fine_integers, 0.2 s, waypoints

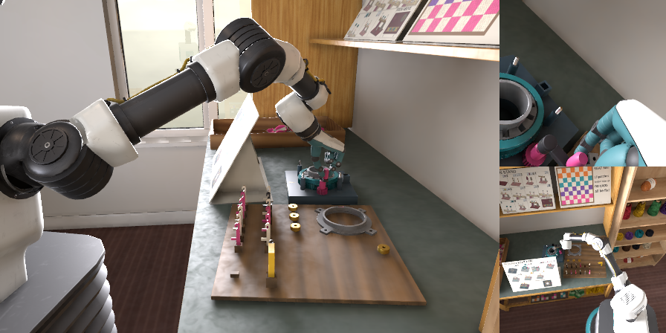R 550 -590 111, 6 -3 -100, 44 -90 6, 3, tips 15 34 123, 16 58 125, 7 45 63, -10 43 56, -22 42 51. Base. Camera -419 -544 477, 92 16 -34, 17 -99 -2
54991,-58974,11066,30146,6967,742,304,1466,3380,12347,1577,5828,12534,675,4541,6260,-1049,4314,5611,-2197,4165,5121,0,0,0

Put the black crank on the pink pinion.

54919,-59017,10659,30159,6957,746,0,1576,4883,11848,1891,4155,11895,671,4501,6281,-1071,4345,5596,-2126,4080,5199,1,-4,6
